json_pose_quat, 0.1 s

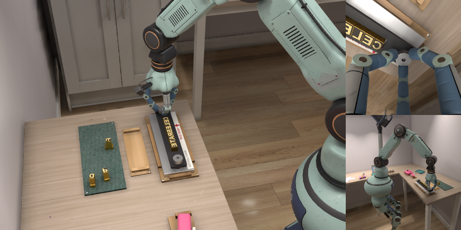R 427 -257 57, 0 0 -100, 35 -94 0, 20, tips 0 -18 146, 16 8 147, -15 9 146. Base. Camera 320 775 922, 6 -76 -65, -100 -7 0
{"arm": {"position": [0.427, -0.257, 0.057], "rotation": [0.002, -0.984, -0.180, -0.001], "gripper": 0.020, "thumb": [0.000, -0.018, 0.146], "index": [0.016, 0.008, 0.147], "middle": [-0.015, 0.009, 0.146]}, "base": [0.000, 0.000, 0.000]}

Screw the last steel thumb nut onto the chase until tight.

{"arm": {"position": [0.428, -0.257, 0.058], "rotation": [0.002, -0.997, 0.072, -0.001], "gripper": 0.005, "thumb": [0.000, -0.002, 0.138], "index": [-0.007, -0.003, 0.133], "middle": [0.005, -0.002, 0.133]}}
